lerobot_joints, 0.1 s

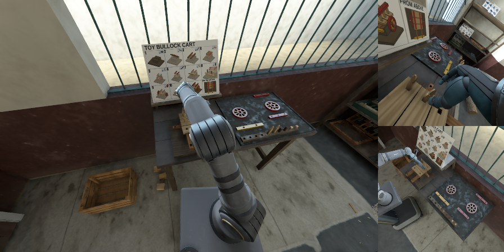R joints -46 31 -34 85 -24 64 110, 550 65 953, 21 4 -98, 18 -98 0, 23, tips 12 13 104, 13 63 105, 6 36 58. Torso joints 479. Base. Camera 17 157 1448, 65 -2 -76, -3 -100 0
{"j1.pos": -45.5, "j2.pos": 30.8, "j3.pos": -33.8, "j4.pos": 84.7, "j5.pos": -23.9, "j6.pos": 64.3, "j7.pos": 110.1, "grip.pos": 29, "thumb_x.pos": 12.3, "thumb_y.pos": 13.5, "thumb_z.pos": 104.5, "index_x.pos": 12.5, "index_y.pos": 62.6, "index_z.pos": 105.2, "middle_x.pos": 5.6, "middle_y.pos": 36.2, "middle_z.pos": 57.6, "t1.pos": 479.1, "forward.pos": 0.0, "left.pos": 0.0, "turn_left.pos": 0.0}

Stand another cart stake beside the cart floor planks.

{"j1.pos": -41.3, "j2.pos": 27.5, "j3.pos": -33.2, "j4.pos": 81.1, "j5.pos": -24.2, "j6.pos": 64.5, "j7.pos": 98.1, "grip.pos": 28, "thumb_x.pos": 12.3, "thumb_y.pos": 14.4, "thumb_z.pos": 104.5, "index_x.pos": 12.5, "index_y.pos": 64.3, "index_z.pos": 105.1, "middle_x.pos": 5.6, "middle_y.pos": 36.3, "middle_z.pos": 61.5, "t1.pos": 479.1, "forward.pos": 0.0, "left.pos": 0.2, "turn_left.pos": 0.0}
